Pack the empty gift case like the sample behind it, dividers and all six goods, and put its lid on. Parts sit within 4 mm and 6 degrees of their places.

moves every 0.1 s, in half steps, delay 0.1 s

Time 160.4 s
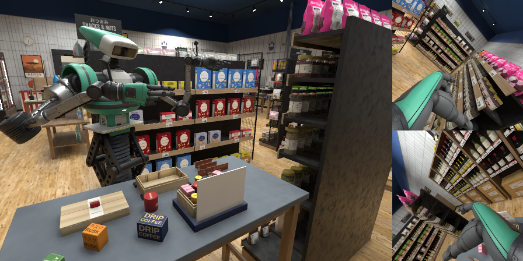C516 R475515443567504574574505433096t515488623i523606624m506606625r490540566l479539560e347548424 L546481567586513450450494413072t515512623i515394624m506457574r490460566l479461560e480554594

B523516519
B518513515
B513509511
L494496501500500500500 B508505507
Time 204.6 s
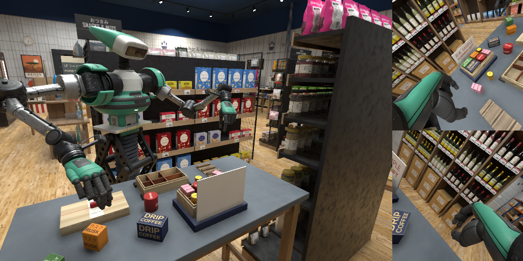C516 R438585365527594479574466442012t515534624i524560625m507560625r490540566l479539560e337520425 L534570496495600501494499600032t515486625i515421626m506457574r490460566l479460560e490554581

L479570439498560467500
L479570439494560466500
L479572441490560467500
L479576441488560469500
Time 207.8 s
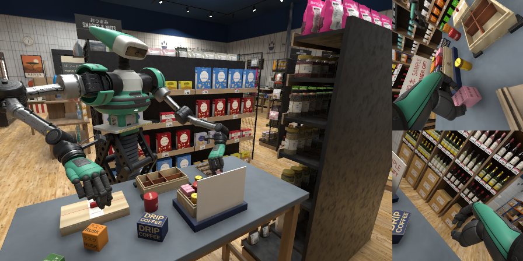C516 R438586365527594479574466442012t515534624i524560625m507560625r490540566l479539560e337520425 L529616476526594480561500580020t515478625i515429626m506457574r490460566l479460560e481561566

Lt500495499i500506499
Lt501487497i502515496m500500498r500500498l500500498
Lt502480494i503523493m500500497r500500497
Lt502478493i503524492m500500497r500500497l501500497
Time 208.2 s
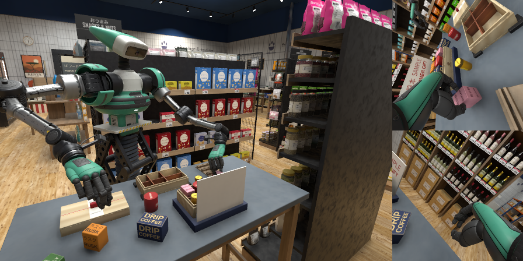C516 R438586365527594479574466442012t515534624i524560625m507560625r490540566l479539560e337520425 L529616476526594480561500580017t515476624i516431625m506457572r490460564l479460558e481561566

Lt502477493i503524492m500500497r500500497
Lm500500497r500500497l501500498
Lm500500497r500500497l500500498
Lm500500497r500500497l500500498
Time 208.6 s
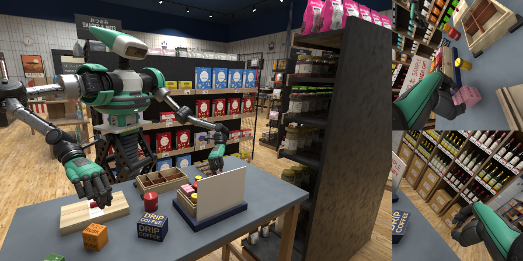C516 R438586365527594479574466442012t515534624i524560625m507560625r490540566l479539560e337520425 L529616476526594480561500580017t516476624i515431625m506457568r490460561l479460555e481561566

hold
Lm500500497r500499497l500499498
L500498500
hold
Lt501477493m500499498r499499499l500499498
hold
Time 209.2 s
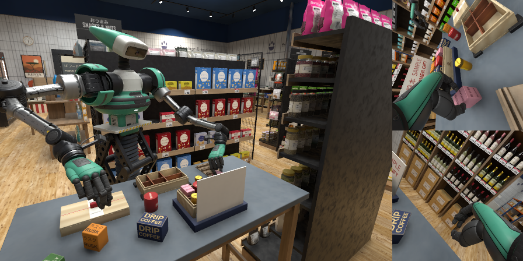C516 R438586365527594479574466442012t515534624i524560625m507560625r490540566l479539560e337520425 L529616476526594480561500580017t516476624i515431625m506457564r491459557l479459553e481561566

hold
L500478500m500499499r500498499
L500456500
L500428502
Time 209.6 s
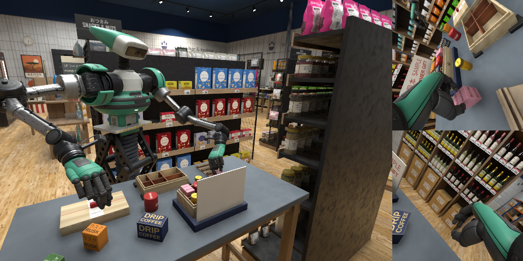C516 R438586365527594479574466442012t515534624i524560625m507560625r490540566l479539560e337520425 L529613476526594480561500580018t515476624i515431625m506455562r490458556l478458551e482561567

L496412501
L472410497500504500500
L443426491500508500500
L412458489500510500500
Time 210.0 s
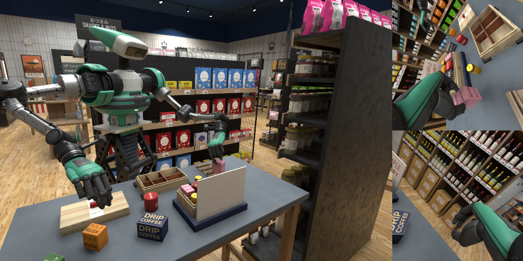C516 R438585365527594479574466442012t515534624i524560625m507560625r490540566l479539560e337520425 L525597475527594479562500578018t515476624i515431625m506455562r490457556l478458551e484560571

L395484486500512500500
L385498486502512502500
L385498484500512502500
L385498484500514502500
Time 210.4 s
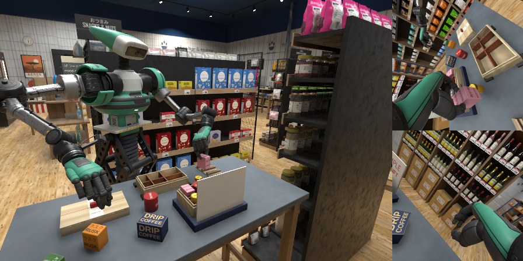C516 R438586365527594479574466442012t515534624i524560625m507560625r490540566l479539560e337520425 L503593473525594477568500573018t515476624i515431625m506455562r490457556l478458551e479566574

L385496484500514500500
L385496484500514500500
L385498486500514502500
L387498486502512502500e486508489
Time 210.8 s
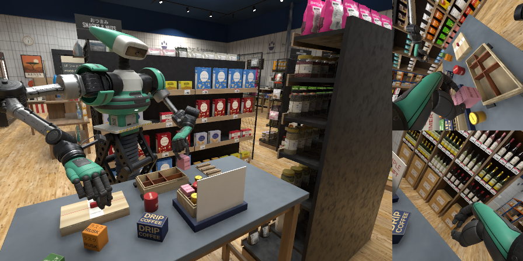C516 R438586365527594479574466442012t515534624i524560625m507560625r490540566l479539560e337520425 L479592469523594475575500566018t515476624i515431625m506455562r490457556l478458551e473570573

L387496484502512500500e496500487
L387496484500514500500e491502482
L387498486500514502500
L391500487500512502500
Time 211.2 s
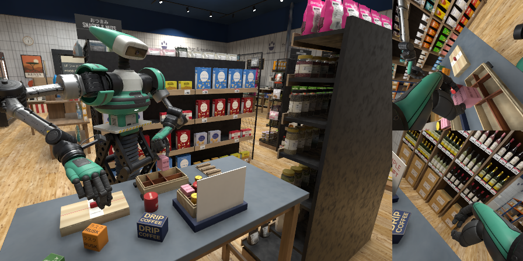C516 R438586365527594479574466442012t515534624i524560625m507560625r490540566l479539560e337520425 L456592466520594473581499559018t515476624i515431625m506455562r490457556l478458551e471571569

L403506487500510500500
L436520492500508500500
L472532497
L494526501
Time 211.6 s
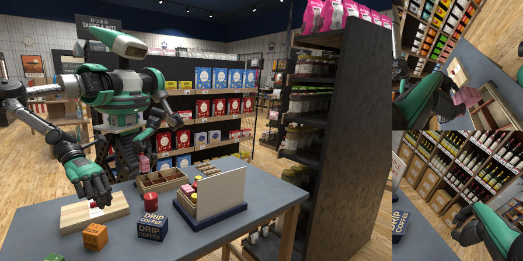C516 R438586365527594479574466442012t515534624i524560625m507560625r490540566l479539560e337520425 L439594464518594472584499554018t515476624i515431625m506455562r490457556l478458551e466573566

hold
hold
R500500500
hold
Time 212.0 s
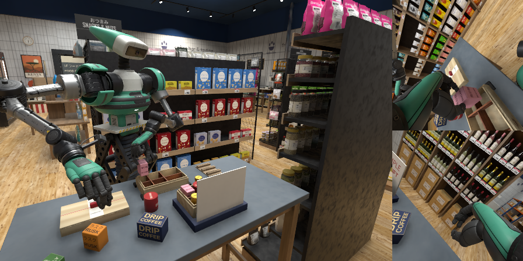C516 R438586365527594479574466442012t515534624i524560625m507560625r490540566l479539560e337520425 L438597464518594472584500554018t515476624i515431625m506455562r490457556l478458551e466573566

hold
hold
L503514505497500504500
L503532507495500505500
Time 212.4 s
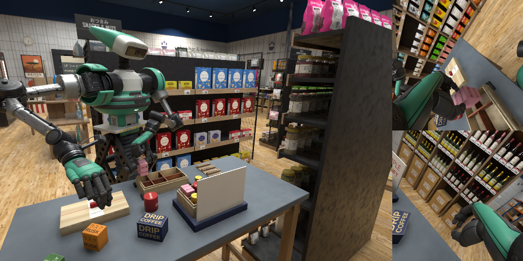C516 R438586365527594479574466442012t515534624i524560625m507560625r490540566l479539560e337520425 L438598464517594472584501554018t515476624i515431625m506455562r490457556l478458551e466574567

L503548507
L499554504t503477493
L500554500
L500548500
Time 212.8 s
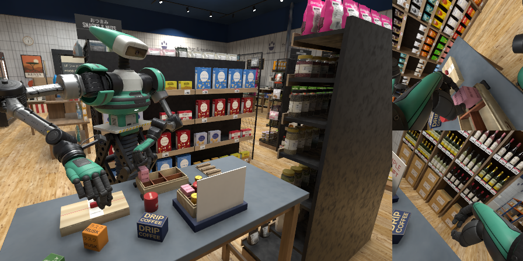C516 R438586365527594479574466442012t515534624i524560625m507560625r490540566l479539560e337520425 L438608465516594470584503554018t516476624i515431625m506455562r490457556l478458551e464576571

L500536500
L500524500
L500512500
hold
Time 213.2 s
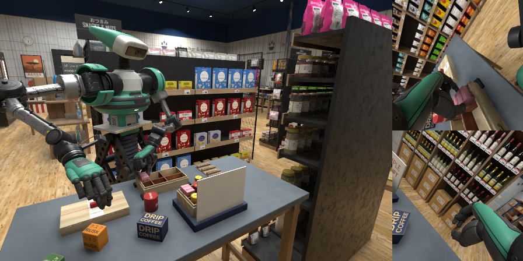C516 R438586365527594479574466442012t515534624i524560625m507560625r490540566l479539560e337520425 L438614465516594470584503554018t516476624i515431625m506455562r490457556l478458551e463576572

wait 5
Rt500498501i500502501
Rt500489503i499513503m499495496
Rt500473502i497529502m498483476
Rt501465500i495536499m499483460
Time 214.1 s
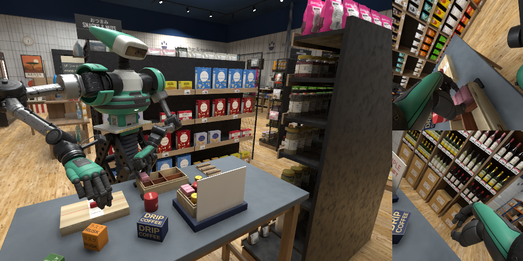C516 R438586365527594479574466442021t514527626i523569628m506556622r490540566l479539560e337520425 L438614465516594470584503554018t516476624i515431625m506455562r490457556l478458551e463577572

Rt501466496i496531495m500492460
Ri494517495m501500478
Rm501500492
Rm501501496
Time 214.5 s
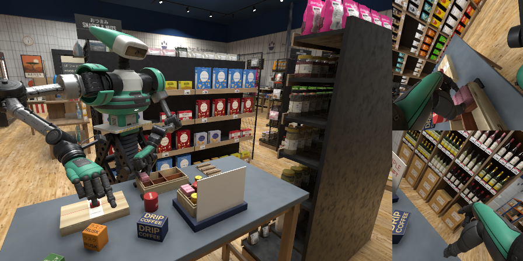C516 R438586365527594479574466442068t515490623i517601625m506543578r490540566l479539560e337520425 L438614465516594470584503554018t516476624i515431625m506455562r490457556l478458551e463577572

hold
Lt501478494
Rm500500499
hold
hold
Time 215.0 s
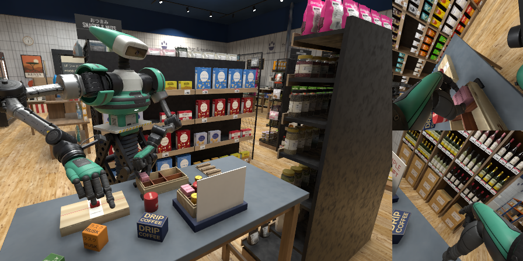C516 R438586365527594479574466442070t515488623i515602625m506544574r490540566l479539560e337520425 L438614465516594470584503554018t515476624i515431625m506455562r490457556l478458551e463577572

Lt501486497i502515497
Lt500498500i500503500
Lt500501500i500499500
Lt500501500i500499500
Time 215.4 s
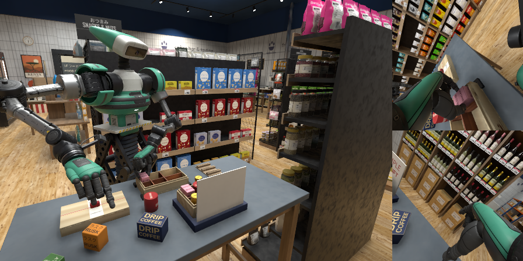C516 R438586365527594479574466442070t515488623i515602625m506544574r490540566l479539560e337520425 L438614465516594470584503554021t515478625i515429626m506455562r490457556l478458551e463577572

Lt500501500i500498500
Lt500502500i500498500
Lt500505500i500495500m500501503r500501502l500501501
Lt500504500m500502507r500501504l500501503
L500500502i500498500m500501508r500503505l501503504
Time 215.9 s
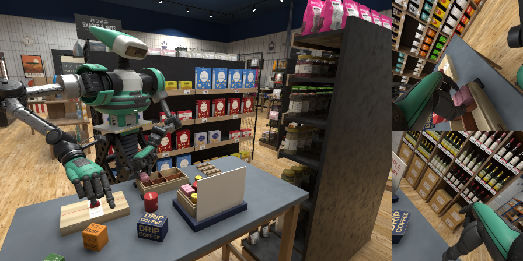C516 R438586365527594479574466442070t515488623i515602625m506544574r490540566l479539560e337520425 L439614464516594470584503554026t515481625i515425626m506456564r490458557l478459552e463577572

Lm500501507r500501506l501501505
R502500509500502500500t500510502i500496501 L500492500m500500505
R506504532502504498500t500516502i500491501e495500503 L500470500r500500504l500500503
R513510558504506499500t500516501i500490500e493498505 L505448505500496502500
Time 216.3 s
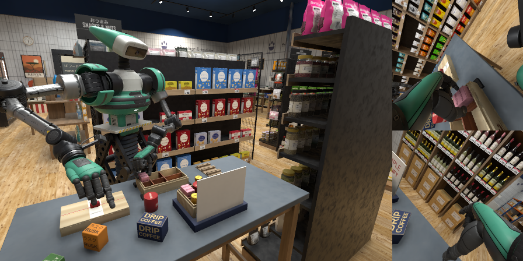C516 R439586366527594479573466441063t515493624i515597626m506544574r490540566l479539560e336520426 L439613465516594470584503554027t515482625i515424626m506457573r490459564l479461557e463576572

R516514583506510499500t500512500e495498503 L519430520500490502500m500500501l500500502
R522514598509512498500t500511500e500490498 L537432540499480504500r500500501
R522518606511512498500t500507500i500495499e510486492 L559456562498468508500
R526518607511512498500t500505500i500490500e520484483 L575478578498460510500
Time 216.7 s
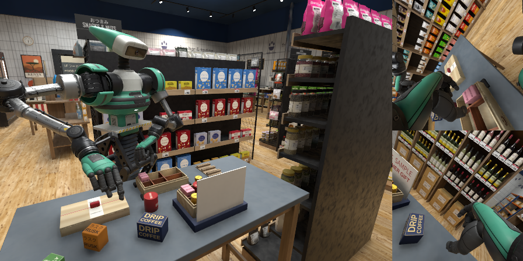C516 R442589383527594481568468434041t516510625i515589626m506544574r490540566l479539560e336518426 L444600470517594471578505562027t515482625i515424626m506457574r490460566l479461559e466576579

R528518607509514498500t500501500i500499500e535488476 L580488583498458510500
R530520606509514498500t500507499i500496500m500500499r500500499l500500499e549492469 L580490583496458509500e488496604
R533520602511514498500t500501500i500497500m499500500r500500501l501500500 L580490583495458507500e484488603
R537522601513514498500t500501500i500495500m500500499r500500501 L580492583497458507500e482480600
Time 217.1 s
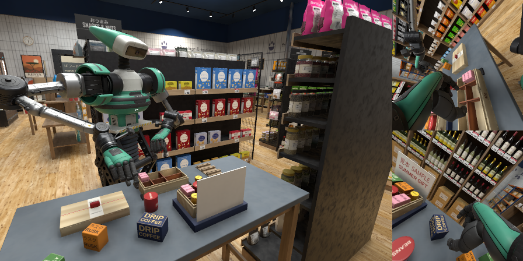C516 R448592405527595484560470426033t515516624i515583626m506544574r490540565l478539559e346517420 L460597487518595474556512582027t515482625i515424626m506457574r490460566l479461559e464574601

R542520598513514498500t500498500i500499499m500500501 L580488583497458507500e483470597
R546520597513514498500i500499500 L580488583495458507500e480464594
R551522593513516498500 L579490585495458507500e478460590
R556520590512516500500 L580490583495458507500e478456583
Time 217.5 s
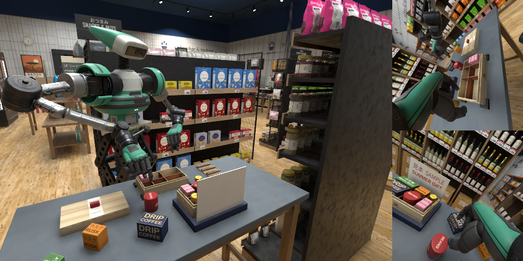C516 R457596426528595489552475418032t515514624i515580625m506544574r490540566l479539560e369518413 L477595504520595476528518594027t515482625i515424626m506457574r490460566l479461559e460567621

R563520584512516500500 L580490583493458507500e477452577
R571520577515514499500 L580488583493458507500e474450570
R580522571515514499500 L578488582495458507500
R585520564516516499500 L580488583495456507500
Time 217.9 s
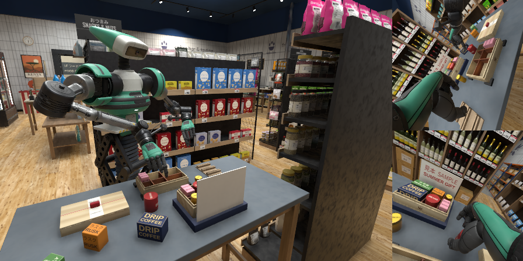C516 R471601443529596495542483411032t515514624i515579626m506544575r490540566l479539560e395523415 L493593522522595477498524597027t515482625i515424626m506457574r490460566l479461559e455557636

R589520556516516499500 L580490583493456507500
R592520551516514499500 L580490583493458505500e459480531
R592520551517514497500 L580490583493458505500
R585516547515514497500e572522549 L580490583493456507500
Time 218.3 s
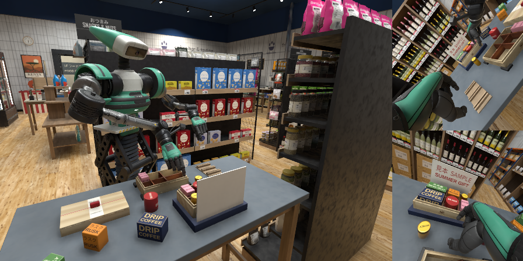C516 R492606456529596503530494405032t515514624i515579626m506544575r490540566l479539560e414530424 L512590541524595479464528589027t515482625i515424626m506457574r490460566l479461559e448551643

R568514538513510498500e557516544 L579490585493456507500
R548508526509508498500 L579490585493456505500
R522504512 L579490585493456505500
L578490582491456504500
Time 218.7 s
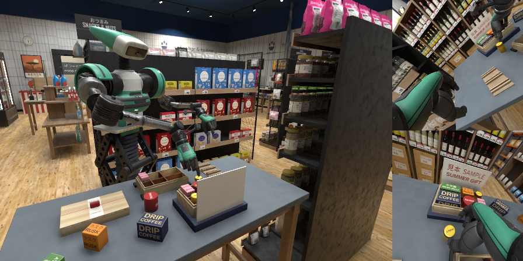C516 R503609463530595508523500403032t515514624i515579626m506544575r490540566l479539560e423533431 L526588556525595481441531574027t515482625i515424626m506457574r490460566l479461559e442553643

L576490582491456502500
L573492577492460500500
L561492565492466500500
L544496547494476501500
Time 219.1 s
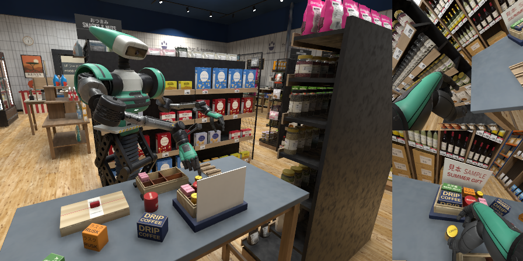C516 R503608462531595508524500403032t515514624i515579626m506544575r490540566l479539560e423533431 L542586572529594483422534552027t515482625i515424626m506457574r490460566l479461559e440558640

R500500500 L522498525498486500500
L507500507
hold
hold
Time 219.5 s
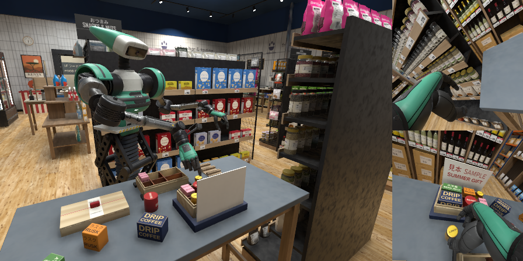C516 R503608463531595508524500403032t515514624i515579626m506544575r490540566l479539560e423533431 L546585577530594483417534544027t515482625i515424626m506457574r490460566l479461559e441559639

hold
hold
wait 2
R498512498
R497526495
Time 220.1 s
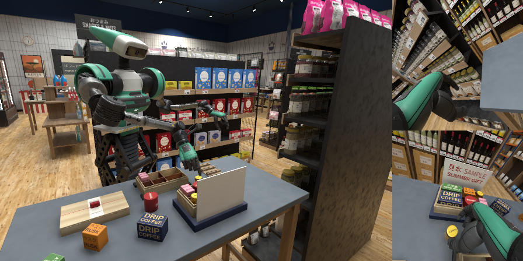C516 R503609462531595507524500403032t515514624i515579626m506544575r490540566l479539560e423533431 L546585577530594484417534545027t515482625i515424626m506457574r490460566l479461559e441559639

R497534495
R498532498
R500530500
R500526500 L500500500
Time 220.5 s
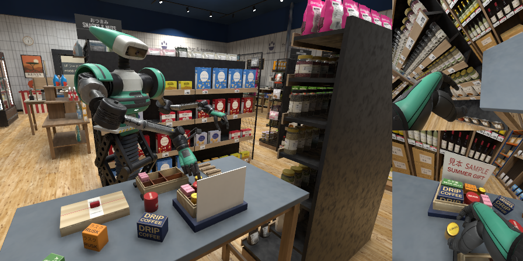C516 R503616462531595507524500403032t515514624i515579626m506544575r490540566l479539560e423537432 L546585577530594484417534545027t515482625i515424626m506457574r490460566l479461559e441559639

R500516502
R500504500
hold
Rt500503500i500497499
Rt500505500i500495499
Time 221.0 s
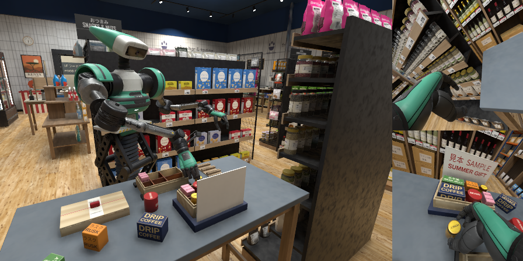C516 R503618462531595507524500403031t515515624i515578625m506544575r490540566l479539560e423538433 L546585577530594484417534545027t515482625i515424626m506457574r490460566l479461559e441559639

Ri500495500
Rt500504500i500496500
Rt500503500i500496500
Rt500503500i500496500
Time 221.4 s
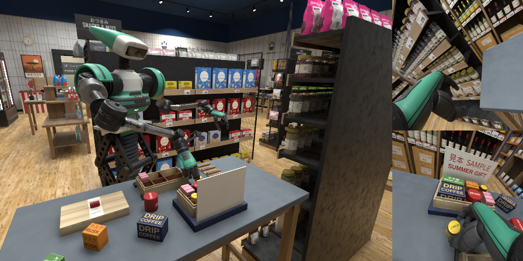C516 R503618462531595507524500403023t516520624i515573625m506544575r490540566l479539560e423538433 L546585577530594484417534545027t515482625i515424626m506457574r490460566l479461559e441559639

Rt499503500
Rt499504500i499496500
hold
Rt500499500i500499500
Rt501508498i502492498m500500498r500500499l500500499
Rt502517496i503484496m500500497r500500497l500500497
